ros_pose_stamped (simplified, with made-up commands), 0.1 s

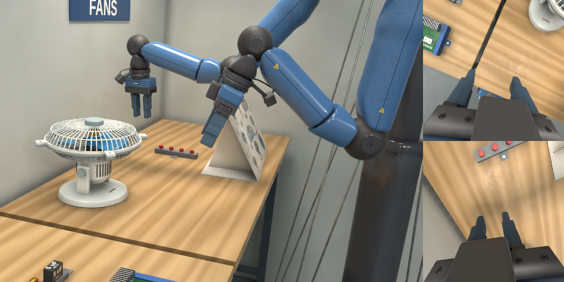R 539 -446 1023, -9 -3 -100, -77 63 5, 32. L 447 122 1108, 36 -9 -93, -24 -97 0, 66. Base. Camera 691 1084 1376, -24 -93 -27, -97 23 8
right_pose: {position: {x: 0.5395, y: -0.4459, z: 1.0232}, orientation: {x: 0.428, y: -0.902, z: -0.006, w: 0.049}}
right_gripper: {position: 0.0321}
left_pose: {position: {x: 0.4474, y: 0.1217, z: 1.1075}, orientation: {x: 0.975, y: -0.121, z: 0.186, w: 0.023}}
left_gripper: {position: 0.0664}
base: {forward: 0.0000, left: 0.0000, turn_left: 0.000}

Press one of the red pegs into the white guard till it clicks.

right_pose: {position: {x: 0.5037, y: -0.4936, z: 1.0042}, orientation: {x: 0.307, y: -0.948, z: 0.004, w: 0.088}}
left_pose: {position: {x: 0.4472, y: 0.1217, z: 1.1075}, orientation: {x: 0.975, y: -0.122, z: 0.185, w: 0.022}}
base: {forward: 0.0001, left: 0.0000, turn_left: 0.000}
